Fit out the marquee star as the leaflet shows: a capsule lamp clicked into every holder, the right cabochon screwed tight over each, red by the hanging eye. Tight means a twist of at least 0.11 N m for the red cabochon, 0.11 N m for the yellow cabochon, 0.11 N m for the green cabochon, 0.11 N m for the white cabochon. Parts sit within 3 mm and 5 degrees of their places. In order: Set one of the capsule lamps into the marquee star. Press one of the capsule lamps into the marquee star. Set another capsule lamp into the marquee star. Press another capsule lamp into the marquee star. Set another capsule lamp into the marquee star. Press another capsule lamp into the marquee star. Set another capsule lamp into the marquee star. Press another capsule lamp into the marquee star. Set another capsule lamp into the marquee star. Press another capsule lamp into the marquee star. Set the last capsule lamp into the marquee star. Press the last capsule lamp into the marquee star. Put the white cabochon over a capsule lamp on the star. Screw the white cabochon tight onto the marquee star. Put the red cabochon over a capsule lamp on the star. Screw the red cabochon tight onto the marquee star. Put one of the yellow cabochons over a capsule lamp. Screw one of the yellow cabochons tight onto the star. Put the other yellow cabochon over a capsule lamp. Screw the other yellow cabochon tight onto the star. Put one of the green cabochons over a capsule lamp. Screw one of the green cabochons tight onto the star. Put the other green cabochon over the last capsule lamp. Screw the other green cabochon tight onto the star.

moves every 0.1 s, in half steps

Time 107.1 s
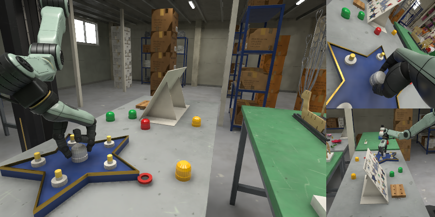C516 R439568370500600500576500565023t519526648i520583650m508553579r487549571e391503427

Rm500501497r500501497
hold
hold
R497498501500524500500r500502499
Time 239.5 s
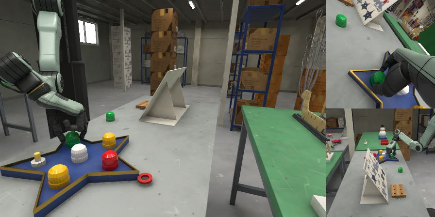C516 R424567393500600499592500538024t520526649i520585650m508553589r487548580e372532455

Rt500505499i500495499m500500499
Rt500510498i501491498m500500496r500500497
Rt501513498i502488498r500500496
Ri502489498m500500496
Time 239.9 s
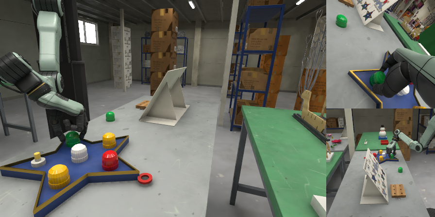C516 R424568393500600500592500538023t520526649i520584650m508553586r487548577e372532455

R500500500500518500500t501512498i502488497m500500496r500500496
R500500500500556500500m500500496
R500500500500582500500m500500496r500500497
R499500502500586500500i501489498m500500496r500501497
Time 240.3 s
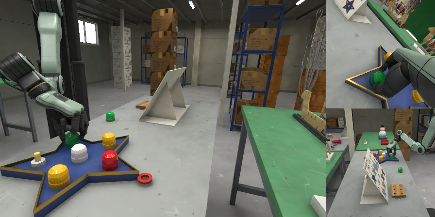C516 R424568392500600500600500503022t519527649i521583650m508553582r487548573e369536464

R499500502498582499500
R500500500498578499500m500500497r500501497
R500500500498574499500m500501497r500501497
R499500502498570499500
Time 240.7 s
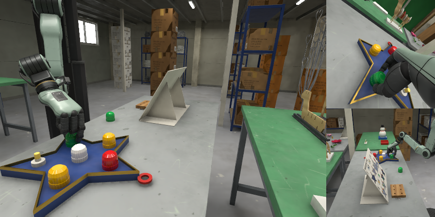C516 R424568392500600500584500445022t519527649i520584650m508553578r487550570e366541479

R499500502500566500500
R500500500499566502500t503511498r500502499
R500500500499566502500
R499500502497564501500
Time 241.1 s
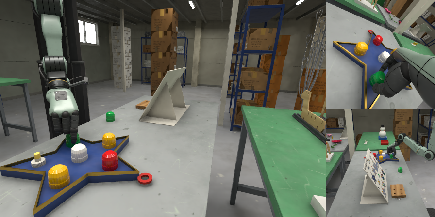C516 R424568392500600501546500411023t520527649i520584650m508554576r487552568e365542486

R499500502499566502500
R499500502500566500500
R500500500500568500500
R499500502501572503500
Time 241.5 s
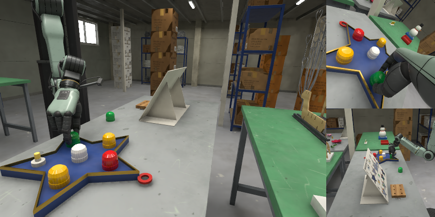C516 R424568392501600500496500400022t520527648i520584650m508554576r487552568e369542485

R499500502501568503500
R500500500501556503500
R499500502501540503500
hold
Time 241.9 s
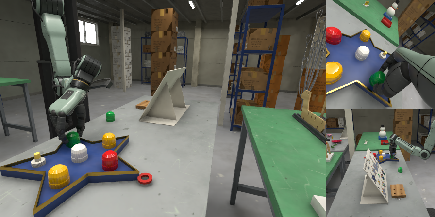C516 R424568392500600499455500411022t517528648i521584650m508554576r487552568e376540480

hold
hold
R499500502500514500500t506511498i500488497m500500499
R499500502500526500500
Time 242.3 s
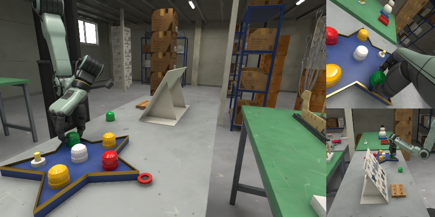C516 R423568392500600499450499413022t518528648i521584650m508554576r487552568e378539479

R502500501502526501500
R502498501502520501500
R499498502500512500500
R499500502
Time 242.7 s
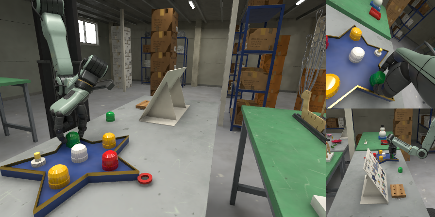C516 R424568392500600499438500421022t517527648i520584650m508554575r487552568e381538477

hold
Rt508511499i500489498
Rt506508499i500491498
R499498502t502503500i500497500
R499496502500500500500t500500499i501500500
R499496502500486500500t500499500i500501500
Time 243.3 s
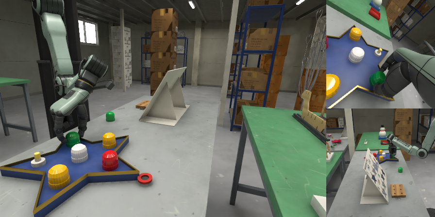C516 R424568392500600499438500421024t517527649i520585650m508554575r487552568e381538477

R499494502500474500500t500499500
R499478502500482500500t500499500i500500499
R500460504500492500500t500497500i500502500
R505450524500492500500t501494500i500506500m500499504r500499503
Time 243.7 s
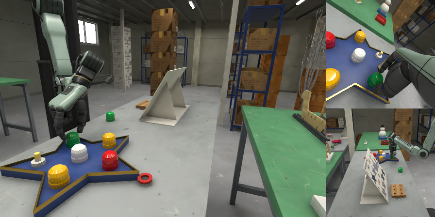C516 R423563393500600500449500414026t517525648i520587650m508554575r487552568e379539478

R509448551500488500500t501491500i499510500m500499507r500499506
R512462581502480501500t502493500i500507500m500501508r500499506
R514482601502470501500m500500507r500499507
R515494606500466500500m500500507r500498505
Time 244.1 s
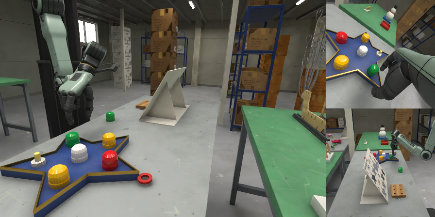C516 R426554409500600499464499407039t519517648i520596650m508554584r487550574e375541486

R514500601502464501500r500498505
R514502597502462501500i499500500m500500504
R515502595503462499500
R515502595503462499500r500500501
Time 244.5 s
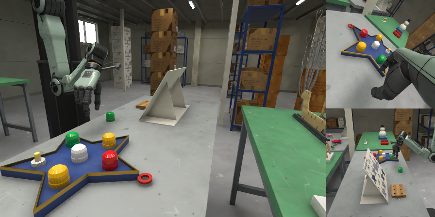C516 R429554431500600499491499400039t519516648i519596650m508553589r487548579e363543496

R515502595502462501500
R515504599502462501500
R516508602504464500500
R516514602504466500500
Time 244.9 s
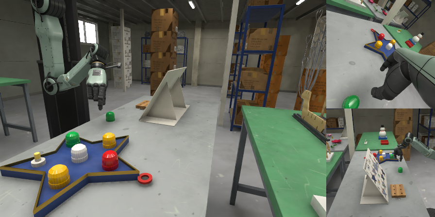C516 R432555453500600498519499402039t519516648i519596650m508553590r487549580e351543501

R515520595503472499500
R510528569503480499500
R506530542504488500500
R503520519504494500500
